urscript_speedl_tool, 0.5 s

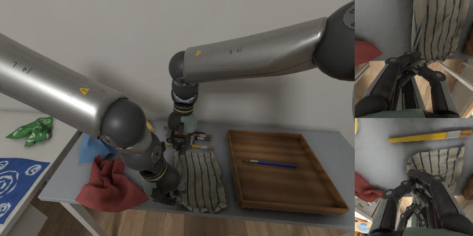R 9 470 384, -6 99 -15, 99 4 -10, 0, tips 0 -4 145, 23 -2 144, 0 10 149, -23 -4 145. L -15 484 230, 23 97 10, 97 -22 -9, 0, tips 0 4 144, 23 6 143, 0 -11 150, -23 5 144. Base. Camera 551, 0 65 76, 100 0 0

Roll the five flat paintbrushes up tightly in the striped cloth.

speedl(in_tool([0.012, -0.063, 0.084, 0.00, 0.00, 0.00]), a=5) # right
rq_move(255) # right
set_thumb([0.000, 0.000, 0.000]) # right
set_index([0.000, 0.000, 0.000]) # right
set_middle([0.000, 0.000, 0.000]) # right
set_ring([0.000, 0.000, 0.000]) # right
speedl(in_tool([-0.010, -0.079, 0.048, -0.05, -0.02, -0.01]), a=5) # left
rq_move(255) # left
set_thumb([0.000, 0.000, 0.000]) # left
set_index([0.000, 0.000, 0.000]) # left
set_middle([0.000, 0.000, 0.000]) # left
set_ring([0.000, 0.000, 0.000]) # left
set_base([0.000, 0.000, 0.000])
